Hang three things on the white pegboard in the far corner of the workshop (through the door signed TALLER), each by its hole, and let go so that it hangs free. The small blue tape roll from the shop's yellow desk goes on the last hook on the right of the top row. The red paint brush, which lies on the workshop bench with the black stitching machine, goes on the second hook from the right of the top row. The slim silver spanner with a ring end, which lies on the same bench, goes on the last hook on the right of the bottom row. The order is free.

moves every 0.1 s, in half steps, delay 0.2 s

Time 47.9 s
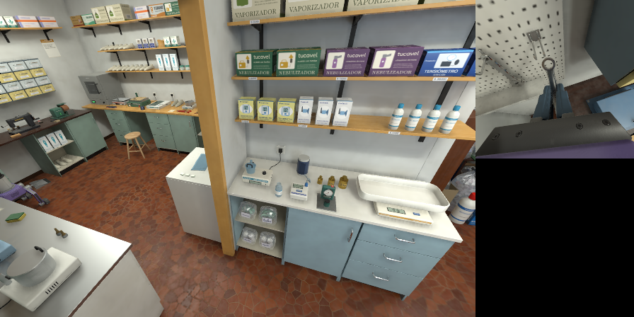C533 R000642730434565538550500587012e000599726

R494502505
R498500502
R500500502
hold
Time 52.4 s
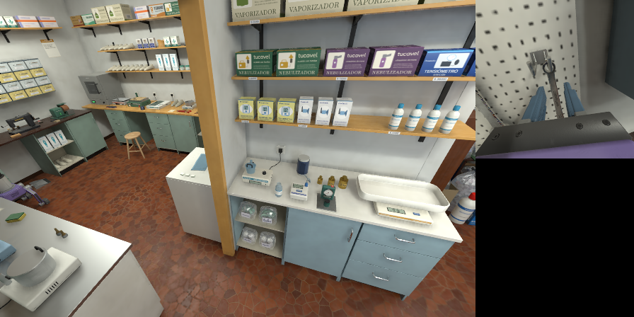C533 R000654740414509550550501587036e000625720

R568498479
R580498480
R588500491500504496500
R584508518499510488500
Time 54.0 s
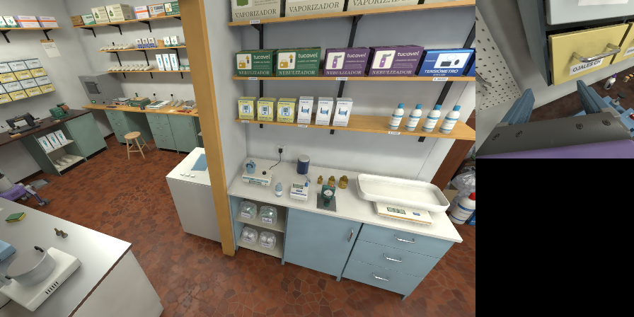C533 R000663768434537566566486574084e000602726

R555492569499510486500
R555490569499510488500
R555488571501510488500
R555488573501508488500
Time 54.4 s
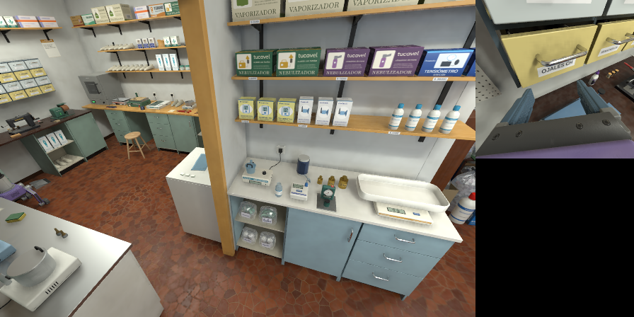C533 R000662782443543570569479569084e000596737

R555488573499508488500
R560486575499510488500e528480564
R562486576501510488500e528482564
R562484578501510488500
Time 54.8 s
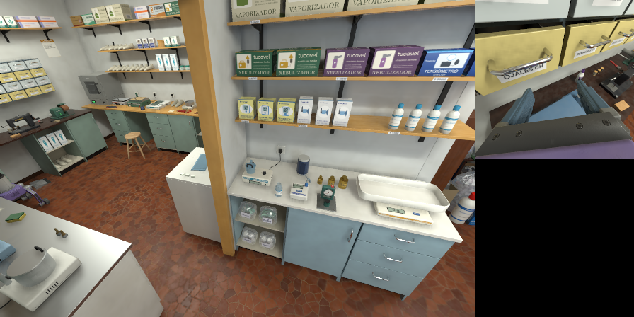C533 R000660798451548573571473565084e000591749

R566482580501510488500
R570484580501510488500
R572486577501508488500
R563486566501508490500
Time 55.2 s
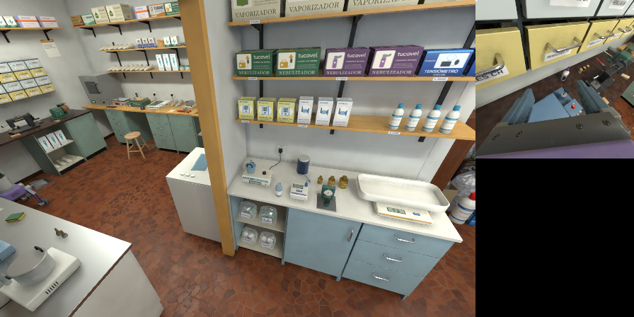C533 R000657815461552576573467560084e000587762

R549488549501506492500
R527494528
R511496509500502498500
hold
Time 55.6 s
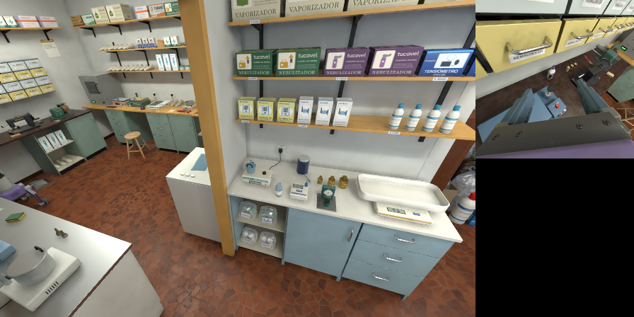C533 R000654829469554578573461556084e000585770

hold
hold
hold
hold
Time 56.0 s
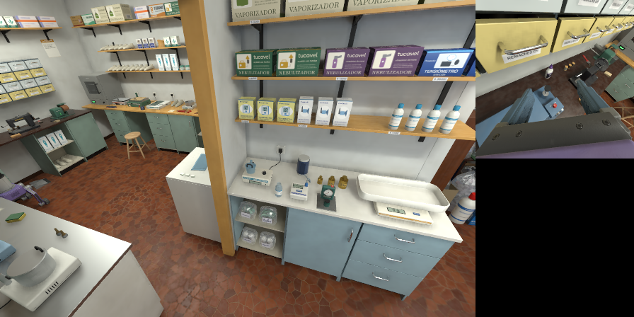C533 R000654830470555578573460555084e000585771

R502498498
hold
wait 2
R504502502e501506506
R504516502e501518506
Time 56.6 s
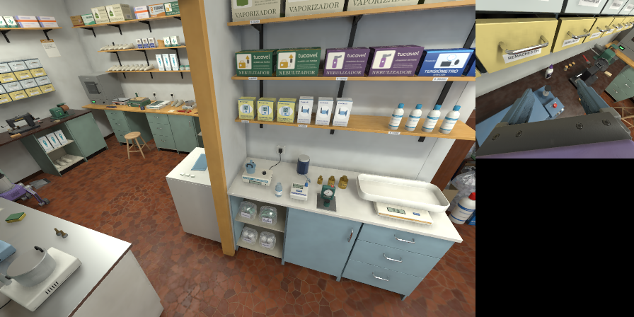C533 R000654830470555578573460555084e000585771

R504532500e500534502
R504542500e498542500
R502542500e498542498
R502534502e500540500
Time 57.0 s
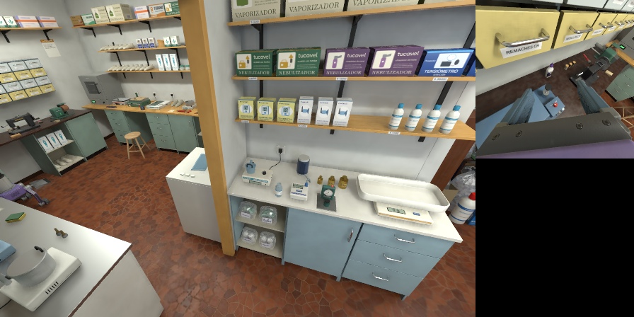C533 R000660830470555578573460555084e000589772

R504520502e504530504
Re504512504
R504498500
hold
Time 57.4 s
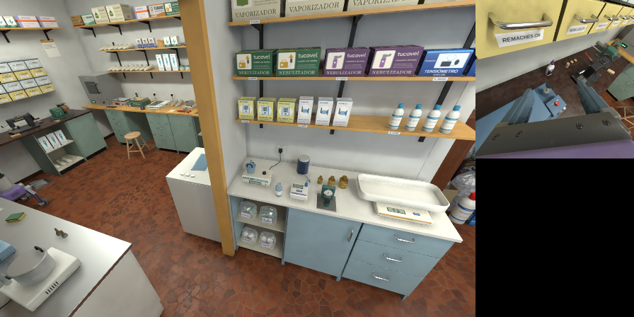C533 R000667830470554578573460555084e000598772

hold
hold
B499499499
B498495493
B495490485
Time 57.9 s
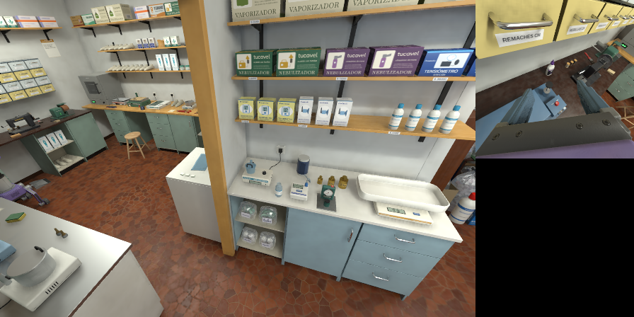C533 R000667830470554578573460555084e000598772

B492484477
B489479470
B486474462
B483469455
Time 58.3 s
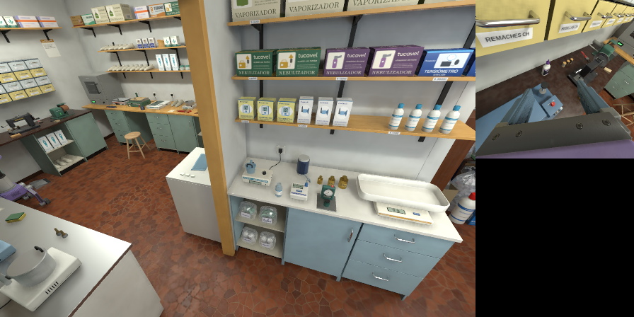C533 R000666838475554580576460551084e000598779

B481465448
B479461442
B476458437
B474455432
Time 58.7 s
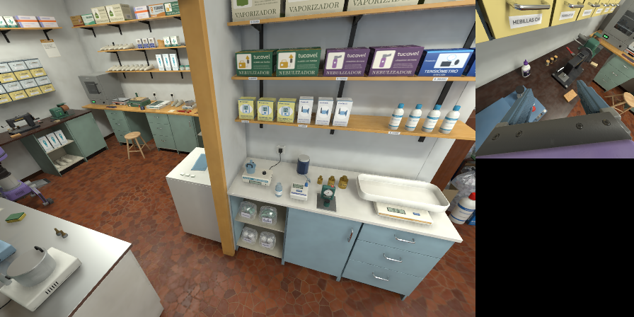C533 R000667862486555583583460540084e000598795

B473453428
B471450424
B469448421
B469446419
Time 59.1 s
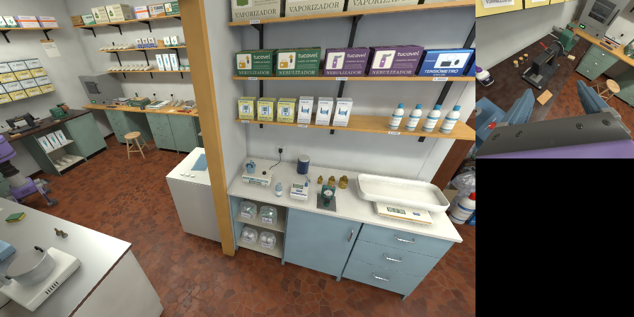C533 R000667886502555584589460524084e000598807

B468446419
B468446418
B469447419
B469447420
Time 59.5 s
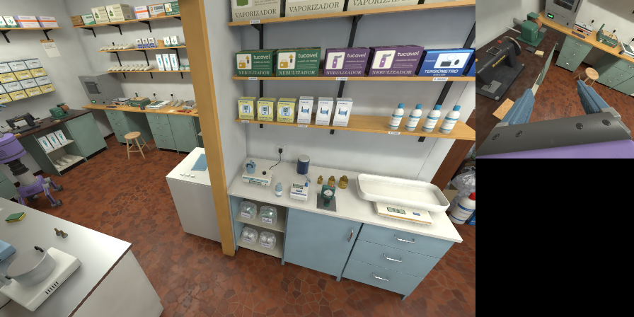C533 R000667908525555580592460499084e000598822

B469448422
B471450425
B473453429
B474455432
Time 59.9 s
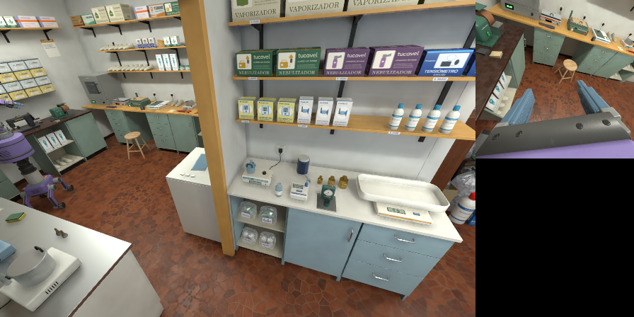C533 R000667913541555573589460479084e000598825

B477459439
B479463444
B482467450
B485472458
